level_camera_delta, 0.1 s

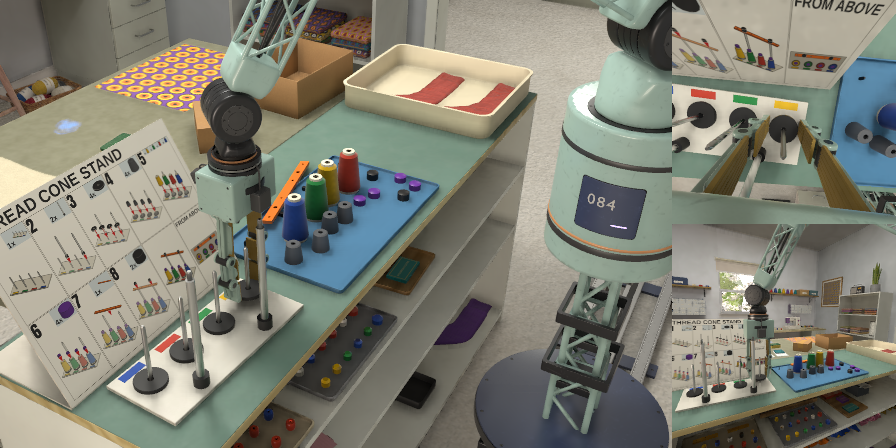R -162 875 1171, 1 100 0, 54 -1 84, 57. Base. Camera 931, 0 54 84, 100 -1 0

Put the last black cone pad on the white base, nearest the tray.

R500516500500500501494 B500500500
